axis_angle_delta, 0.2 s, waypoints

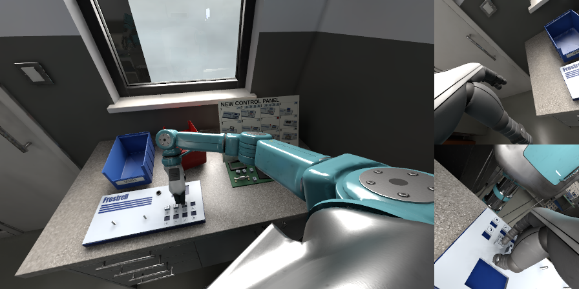R 407 -118 59, 0 0 -100, -89 45 0, 13, tips 15 27 124, 16 66 126, 6 44 72. L 419 320 352, 0 0 -100, -100 0 0, 96, tips 15 12 123, 21 -106 124, 4 -106 125. Base. Head -37 41. Camera 104 -51 565, 60 -45 -66, -60 -80 0

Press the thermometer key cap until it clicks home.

right position: 0.0 0.0 -0.7; rotation: -0.22 -0.96 0.19 0.1; gripper: 1.2; thumb: 0.0 0.0 0.0; index: 0.0 0.0 0.0; middle: 0.0 -0.1 0.1
left position: 0.0 0.0 0.0
base: 0.0 0.0 0.0
